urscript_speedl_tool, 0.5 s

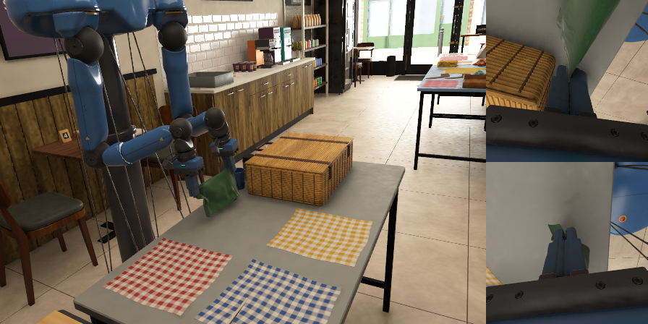R -209 527 1170, 8 100 -5, -89 10 45, 3. L -85 525 1362, 18 97 13, -89 11 45, 6. Base. Camera 1451, -3 34 94, 100 7 0

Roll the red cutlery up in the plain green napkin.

speedl(in_tool([-0.003, 0.071, -0.007, 0.18, 0.01, 0.00]), a=5) # right
rq_move(255) # right
speedl(in_tool([-0.005, 0.072, -0.007, 0.17, 0.00, -0.04]), a=5) # left
rq_move(255) # left
set_base([0.000, 0.000, 0.000])
